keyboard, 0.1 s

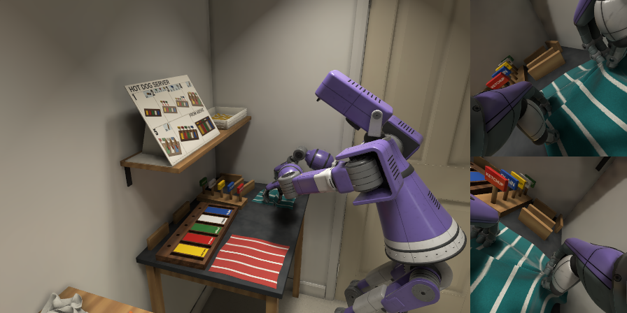R 248 739 1574, 0 100 0, -88 0 48, 0, tips 15 35 123, 20 53 123, 5 47 125, -13 47 122. L 192 774 1430, 0 100 0, 90 0 -44, 40, tips 15 -19 124, 21 -74 126, 4 -74 125, -13 -75 122. Base. Camera 792, -1 34 94, 100 2 0

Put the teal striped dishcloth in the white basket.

L> f1
